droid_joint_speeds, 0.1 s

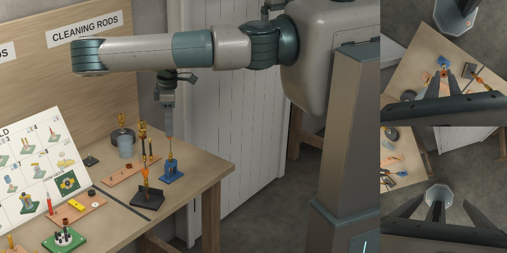R joints 102 18 -76 132 -70 95 -64, 362 -28 456, 0 0 -100, 0 -100 0, 128. L joints 89 73 -115 133 71 -72 -49, 398 374 191, 0 0 -100, -92 39 0, 22. Torso joints 866. Base. Camera -1003 885 1032, 81 -34 -48, -40 -92 -2

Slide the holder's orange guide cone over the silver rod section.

[0.00, 0.00, 0.00, 0.00, 0.00, 0.00, 0.00, 0.00, -0.03, -0.01, -0.04, -0.02, -0.04, 0.05, 0.00, 1.00, 0.002, 0.000, 0.000, 0.00]
